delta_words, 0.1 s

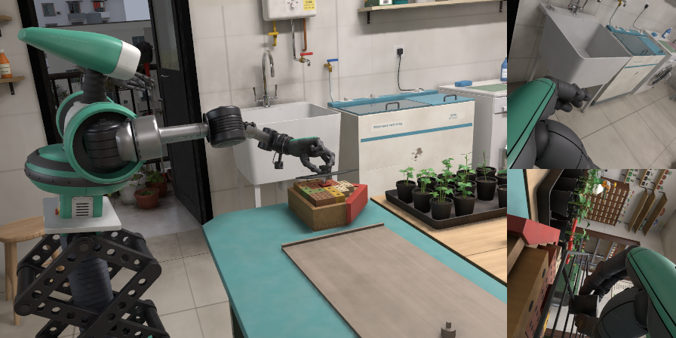R 179 406 1337, 31 40 -86, 95 -18 26, 17, tips 15 29 124, 23 60 125, 5 62 125, -10 43 56, -22 42 51. L -429 149 1826, 89 45 -11, -9 -7 -99, 96, tips 15 12 123, 21 -106 124, 4 -106 125, -13 -107 122, -28 -104 102. Base. Camera 1324, -2 28 96, 100 8 0

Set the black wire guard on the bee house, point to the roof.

R left 2 cw 3 tipleft 1 close 15t501518494i499493498m500490496r500500500l500500500 L right 0 B500500500
